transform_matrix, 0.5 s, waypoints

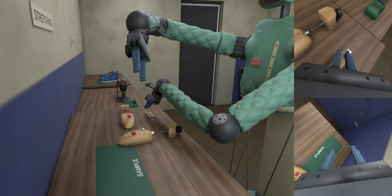R 867 170 369, 17 60 -78, 51 62 59, 50. L 645 -413 60, 29 -57 -77, -89 -45 0, 14. Base. Camera 1052 786 460, -31 -91 -26, -95 32 -1
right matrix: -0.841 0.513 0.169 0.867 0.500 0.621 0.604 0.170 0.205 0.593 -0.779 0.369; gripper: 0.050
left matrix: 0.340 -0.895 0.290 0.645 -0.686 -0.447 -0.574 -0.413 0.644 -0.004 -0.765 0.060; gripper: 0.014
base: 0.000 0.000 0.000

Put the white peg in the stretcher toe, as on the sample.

right matrix: -0.841 0.513 0.169 0.867 0.500 0.620 0.604 0.170 0.205 0.593 -0.779 0.369
left matrix: 0.555 -0.691 0.463 0.743 -0.530 -0.723 -0.443 -0.383 0.641 0.000 -0.767 0.088; gripper: 0.000
